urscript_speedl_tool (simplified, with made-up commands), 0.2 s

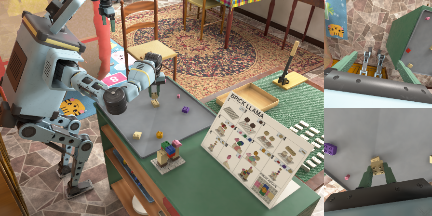R -43 945 1315, 1 100 -1, -98 1 -22, 30. L -315 719 1689, 0 100 0, 54 0 -84, 110. Base. Camera 1036, 0 62 78, 100 0 0

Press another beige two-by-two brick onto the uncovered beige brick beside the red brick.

right: speedl(in_tool([0.241, 0.027, -0.034, 0.00, 0.00, 0.70]), a=5)
right: rq_move(254)
left: speedl(in_tool([0.000, 0.000, 0.000, 0.00, 0.00, 0.00]), a=5)
left: rq_move(0)
set_base([0.000, 0.000, 0.00])
